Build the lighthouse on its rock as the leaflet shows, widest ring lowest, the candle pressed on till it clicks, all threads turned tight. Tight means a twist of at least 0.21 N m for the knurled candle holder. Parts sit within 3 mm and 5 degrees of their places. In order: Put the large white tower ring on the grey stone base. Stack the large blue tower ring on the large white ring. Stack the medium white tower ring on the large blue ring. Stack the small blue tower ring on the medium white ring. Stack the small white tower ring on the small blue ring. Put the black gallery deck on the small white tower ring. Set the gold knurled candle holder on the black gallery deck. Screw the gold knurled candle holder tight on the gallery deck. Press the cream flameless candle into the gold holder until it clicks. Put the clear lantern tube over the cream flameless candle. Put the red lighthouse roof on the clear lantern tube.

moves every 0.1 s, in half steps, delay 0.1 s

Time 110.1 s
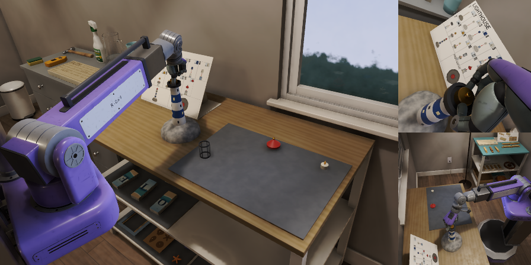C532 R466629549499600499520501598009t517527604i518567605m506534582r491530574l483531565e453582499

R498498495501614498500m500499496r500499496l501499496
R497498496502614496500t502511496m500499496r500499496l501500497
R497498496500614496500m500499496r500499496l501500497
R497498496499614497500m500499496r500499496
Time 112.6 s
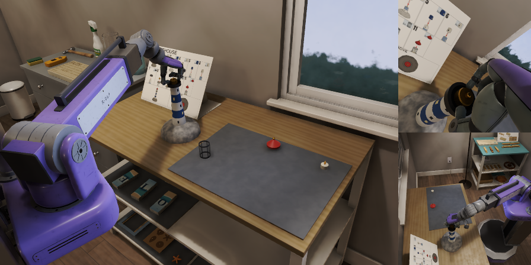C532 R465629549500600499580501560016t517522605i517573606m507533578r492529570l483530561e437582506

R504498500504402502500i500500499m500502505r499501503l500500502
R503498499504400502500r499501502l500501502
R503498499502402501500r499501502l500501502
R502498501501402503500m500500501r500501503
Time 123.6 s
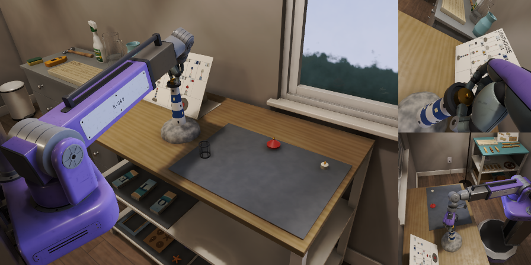C532 R465629550499600499472501596010t517526604i518567605m506535584r492531576l482532568e464582503

R499498493501610498500t501512496i502488494m501498496r500499496l502499496
R499498493501614498500t502511496m501498496r500499496l501500496
R498498495501614498500m500499496r500499496l501499496
R498498495501614498500m500499496r500499496l501499496
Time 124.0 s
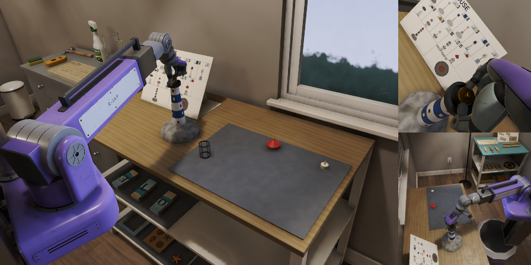C532 R465629549499600499541501591008t517527604i518567605m507533580r492530573l483531563e450582499

R496498495502616496500m500499496r500499496l501500496
R497498496500614496500m500499496r500499496
R497498496499612497500m500499496r500499496
R496498498499614497500m500499496r500500496l500500498
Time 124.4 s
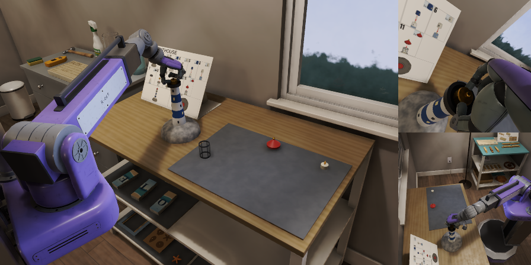C532 R465629549499600500598501521007t518527604i518567605m507532575r492528568l484531559e433582515

R496498498498616499500
R498498499498608499500m500500497r500500497
R498498499496568498500
R499498497496524498500m500501498r500500497
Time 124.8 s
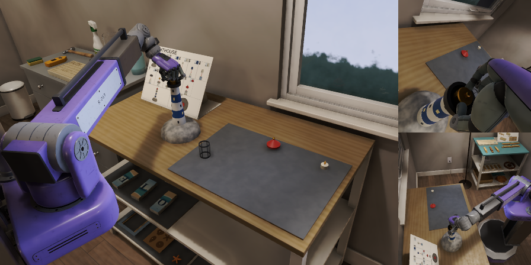C532 R464629549500600501589501455007t518527604i518567605m507531571r492528566l484531557e432581531

hold
hold
R501496498500496500500t500508497i502490496
R501496498500492500500t500503499i501497499r500500499
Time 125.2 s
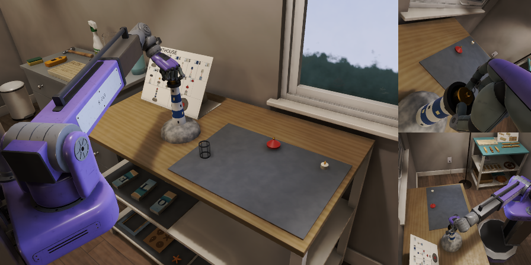C532 R464629549500600500588500452008t518527604i518567605m507532570r492528565l484531556e433581534

R501496498500490500500t500499500i500501500r500500501
R501498498500482500500
R501498498500452500500t500498500i500501500
R502498496500420500500r500500499
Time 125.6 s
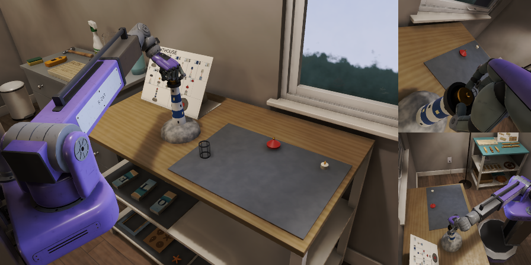C532 R464629549500600500593500463010t518526604i517569606m507532570r492528566l484531557e432581532

R502498496500404500500t499496500i499503499r500500499
R502498496503402499500i499504499
R504498497503400499500
R504498497502400501500i500501500m500501507r500500503l500500502
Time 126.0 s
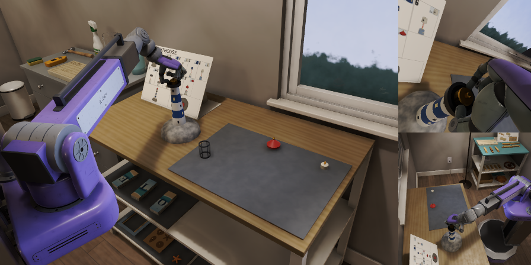C532 R465629549500600499596501530015t517523604i517572605m507532570r492528566l484530557e433581515

R503498499502400501500m500501511r499501506l499500508
R503498499502402501500m500503512l499500507
R503498499504402502500m499503509l499501510
R503498499504402502500m499502506r500501503
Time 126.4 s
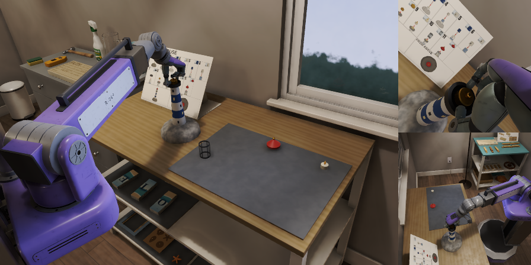C532 R465629549500600498551501586016t517522604i517573605m507534581r492529572l482530563e443582502

R503498499504402502500m500501503r500501503
R502498501502402501500m500501502r500501503
R502498501501402503500r500501502l500501502
R500498500501408503500m500501501r500501502
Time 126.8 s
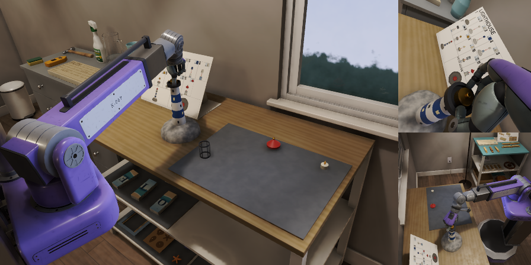C532 R465629550501600499482501598017t517522604i517573605m506536585r492530576l482531568e459582501

R500498500501440503500m500500501l500501502
R501498498501476503500m500500501
hold
hold
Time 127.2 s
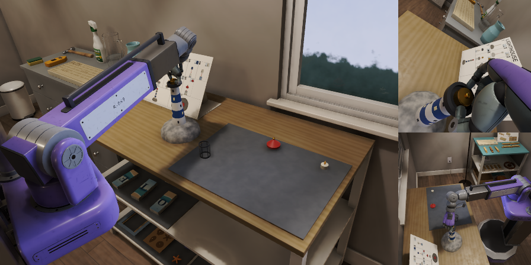C532 R465629550501600500449500586017t517522604i517573605m506536586r492531578l482532570e469581506

R499496497499504502500t500502499i500499500
R499496497499508502500t500505499i500495500
R501498498500510500500t500505500
R501498498500510500500t500504500i500495500
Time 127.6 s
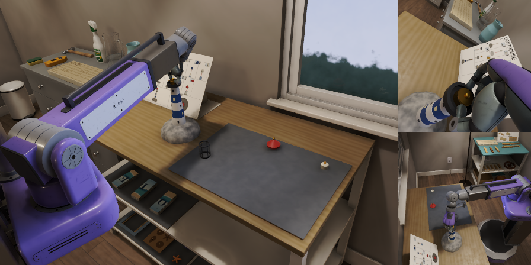C532 R465629550500600500452500588013t517525604i517570605m506536586r492531578l481532570e469581506

R499498497500512500500t500501501i501495500
R499498497500520500500t500499499i500498499
R500500496500554500500t500504498i501494497m500499497r500499497l501500498
R501500494501590498500t501509496i501491495m500498496r500499496l502499496
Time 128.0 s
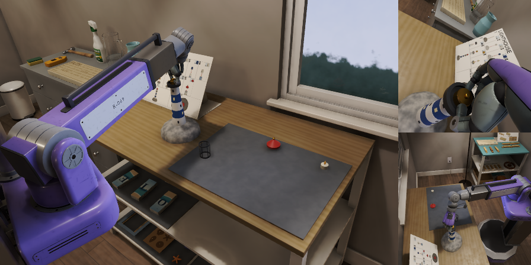C532 R465629550500600499465500594011t517525604i518567605m506536586r492531578l482532570e467581505

R499498493501610498500t502511497i502490495m500498496r500499496
R498498495501614498500t502512497i502488495m500498496r500499496l502500496
R496498495501614498500m500498496r500499496l502500496
R496498495501614498500t502511496m500499496r500499496
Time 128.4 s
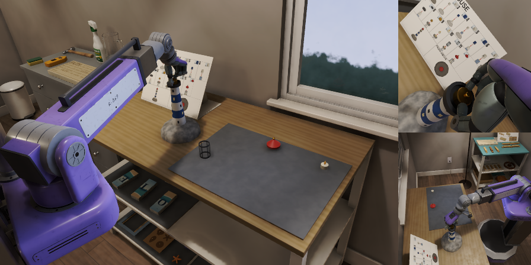C532 R466629549499600499551501586008t516527604i518567605m506533581r492530573l483531564e446582501

R496498495499614497500m500499496r500499496l501499496
R496500498499612497500m500499496r500499496l500499496
R496500498499614497500t502511495m500499496r500499496
R496500498499614497500m500499496r500499496l500500498
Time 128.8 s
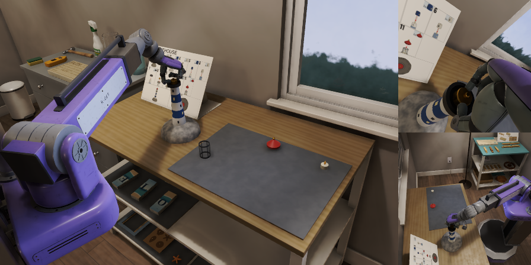C532 R465629549499600501595501530007t517527604i518566604m507532576r492529569l484530560e435581510

R496500500496614498500m500500496r500499496l500501498
R497500501496606498500
R497500501496568498500
R500500500498526499500t502511495m500501497r500501498
